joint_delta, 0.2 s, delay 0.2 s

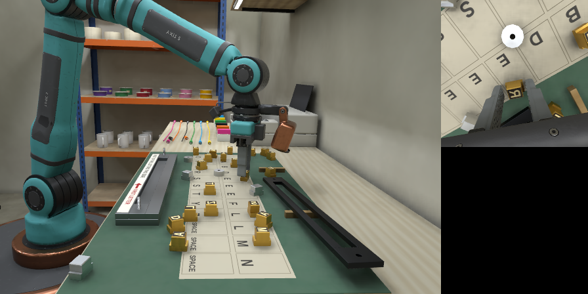R joints 9 7 109 0 64 -4, 686 -102 38, 0 0 -100, 9 100 0, 32. Camera 777 -855 263, -19 96 -22, 98 20 3

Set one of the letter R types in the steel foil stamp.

R500501502500496503500
